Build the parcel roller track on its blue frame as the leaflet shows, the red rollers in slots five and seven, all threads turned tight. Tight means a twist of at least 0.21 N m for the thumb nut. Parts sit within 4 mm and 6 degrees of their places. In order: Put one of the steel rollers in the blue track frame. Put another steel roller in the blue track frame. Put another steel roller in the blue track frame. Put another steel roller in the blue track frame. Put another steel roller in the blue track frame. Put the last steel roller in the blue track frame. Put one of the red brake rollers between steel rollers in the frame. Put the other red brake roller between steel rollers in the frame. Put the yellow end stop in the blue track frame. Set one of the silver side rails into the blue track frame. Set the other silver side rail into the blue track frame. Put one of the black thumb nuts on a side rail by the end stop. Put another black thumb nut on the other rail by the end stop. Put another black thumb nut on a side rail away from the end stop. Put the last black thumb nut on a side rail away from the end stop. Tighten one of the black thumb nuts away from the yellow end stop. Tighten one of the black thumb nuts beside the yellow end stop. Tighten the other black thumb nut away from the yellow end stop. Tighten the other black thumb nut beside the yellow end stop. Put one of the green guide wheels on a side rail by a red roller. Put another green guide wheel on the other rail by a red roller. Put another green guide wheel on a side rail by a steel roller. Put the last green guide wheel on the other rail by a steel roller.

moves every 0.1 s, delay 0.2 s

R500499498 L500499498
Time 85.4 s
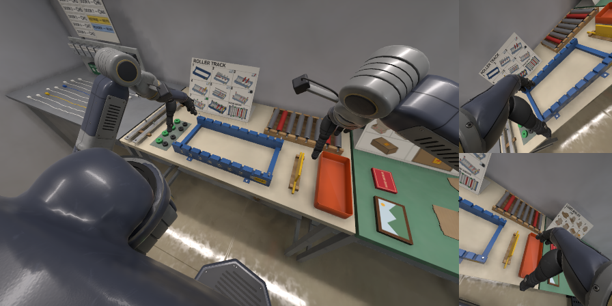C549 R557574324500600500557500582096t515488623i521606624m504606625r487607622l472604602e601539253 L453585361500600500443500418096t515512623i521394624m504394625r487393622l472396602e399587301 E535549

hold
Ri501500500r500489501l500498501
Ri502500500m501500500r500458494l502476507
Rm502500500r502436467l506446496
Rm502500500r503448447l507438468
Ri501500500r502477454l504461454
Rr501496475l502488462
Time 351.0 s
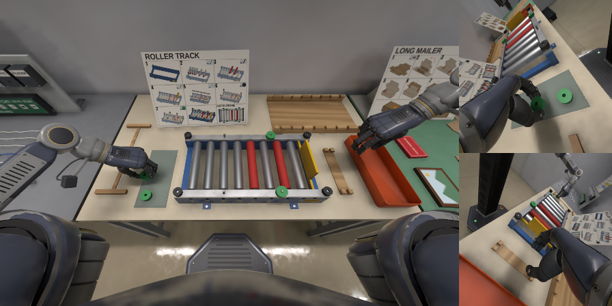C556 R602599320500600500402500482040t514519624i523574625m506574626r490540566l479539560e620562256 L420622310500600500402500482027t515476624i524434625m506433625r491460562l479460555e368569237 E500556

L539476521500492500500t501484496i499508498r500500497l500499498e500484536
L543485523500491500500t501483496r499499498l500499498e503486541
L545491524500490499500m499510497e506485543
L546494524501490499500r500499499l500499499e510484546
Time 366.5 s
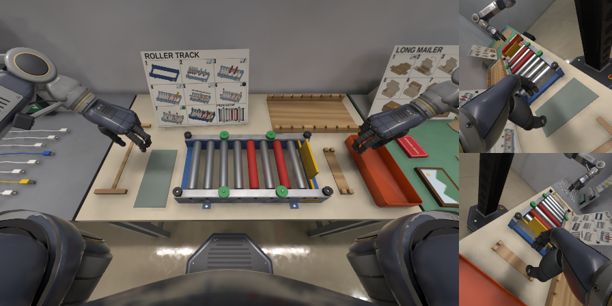C556 R602598320500600500402500482040t514519624i523574625m506574626r490540566l479539560e620562255 L422594320500600500401500517056t514489624i524418626m506418626r490460566l479461559e368557259 E500556

done
